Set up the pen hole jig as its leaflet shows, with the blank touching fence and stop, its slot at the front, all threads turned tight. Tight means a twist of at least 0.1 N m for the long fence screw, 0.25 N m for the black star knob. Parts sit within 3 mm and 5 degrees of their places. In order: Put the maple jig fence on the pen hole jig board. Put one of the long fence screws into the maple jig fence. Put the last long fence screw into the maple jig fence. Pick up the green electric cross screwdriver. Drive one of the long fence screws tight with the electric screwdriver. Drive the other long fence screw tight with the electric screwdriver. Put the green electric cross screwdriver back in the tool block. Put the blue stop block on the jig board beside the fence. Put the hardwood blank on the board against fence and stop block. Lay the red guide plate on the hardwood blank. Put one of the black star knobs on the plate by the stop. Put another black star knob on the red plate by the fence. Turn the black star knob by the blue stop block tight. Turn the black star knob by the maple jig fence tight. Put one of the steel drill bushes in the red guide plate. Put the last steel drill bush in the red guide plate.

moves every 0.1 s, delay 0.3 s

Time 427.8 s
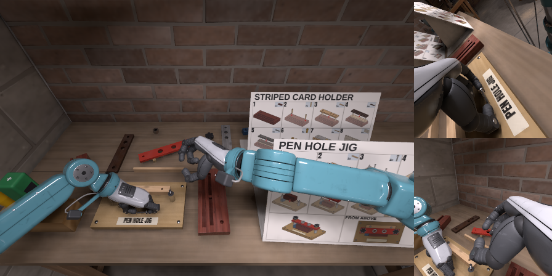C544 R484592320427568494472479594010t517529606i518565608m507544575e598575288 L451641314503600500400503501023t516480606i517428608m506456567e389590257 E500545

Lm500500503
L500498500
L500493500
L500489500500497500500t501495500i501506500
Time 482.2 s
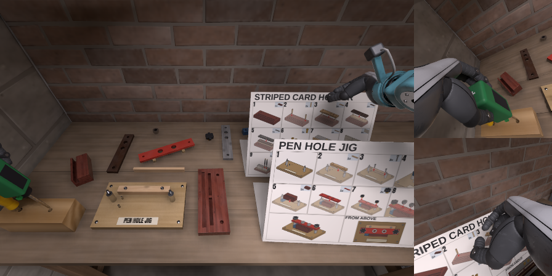C544 R583566361455571554577500564007t517531607i518563608m506543574e626561264 L391579308508599508540505408034t505480623i528433625m507429625e370567223 E500545

L500503500
hold
hold
hold
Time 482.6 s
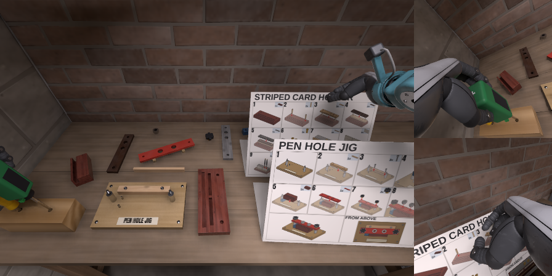C544 R583567361455571554577500564007t517531607i518563608m506543574e626561264 L390581308508599508540504408034t505480623i528433625m507429625e371568222 E500545

L501504500
L501510500
L501518500
L500524500t515456483i492527488
L500525501
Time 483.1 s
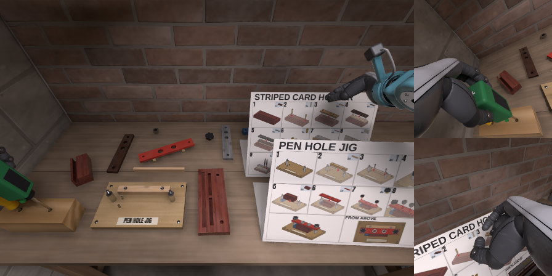C544 R583567361455571554577500564007t517531607i518563608m506543574e626561264 L390582308508599508540505408034t505480623i528433625m507429625e371569221 E500545

L500522501
L501515500t511456483i503529490
L500510499
Lt505455482i502530489m501511496
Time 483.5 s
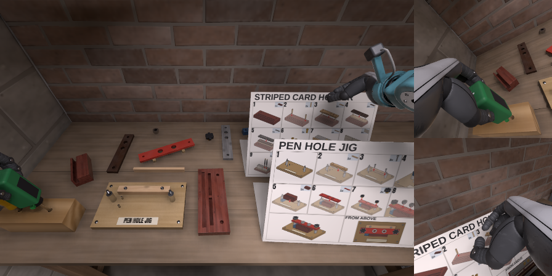C544 R583567361455571554577500564007t517531607i518563608m506543574e626561264 L390592309508599509540505408036t510481624i516430625m505431625e374573218 E500545

hold
Lt505456483
hold
hold
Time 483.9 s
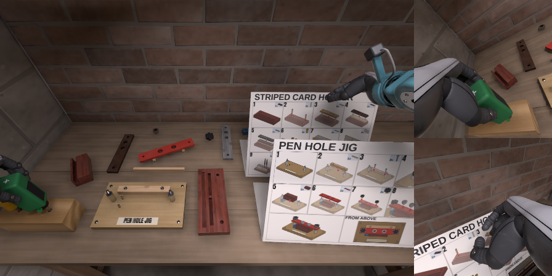C544 R583567361455571554577500564007t517531607i518563608m506543574e626561264 L390596309508599508540505408036t511481624i521430625m506430625e375574217 E500545

L500501500t503477495i502516496m500507498
Lt501500500i500500501m500501500
L500500499t502501500i499499500m500499500
Lt502502500i499498500
